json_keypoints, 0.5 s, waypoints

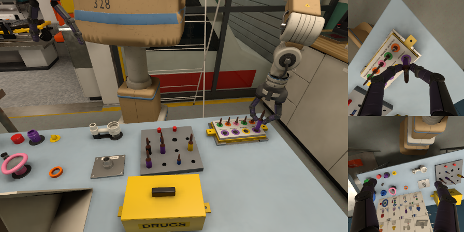R 282 -130 347, 0 0 -100, 0 100 0, 126, tips 0 -74 146, 0 74 147. L 245 539 85, 0 0 -100, 49 87 0, 12, tips 0 15 146, 0 -14 146. Base. Camera 786 295 505, -77 -11 -63, -15 99 1
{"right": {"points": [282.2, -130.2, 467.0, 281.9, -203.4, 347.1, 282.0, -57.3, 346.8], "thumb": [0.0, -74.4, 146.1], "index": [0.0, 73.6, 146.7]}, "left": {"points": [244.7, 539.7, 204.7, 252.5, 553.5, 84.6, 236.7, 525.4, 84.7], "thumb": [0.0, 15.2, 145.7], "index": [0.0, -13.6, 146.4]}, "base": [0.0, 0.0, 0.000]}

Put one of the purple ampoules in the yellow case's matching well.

{"right": {"points": [282.2, -130.3, 466.9, 281.9, -203.6, 347.1, 282.0, -57.5, 346.8]}, "left": {"points": [244.4, 539.9, 193.1, 249.1, 548.5, 73.1, 239.3, 531.1, 73.2], "thumb": [0.0, 3.8, 140.9], "index": [0.0, 1.8, 140.0]}}
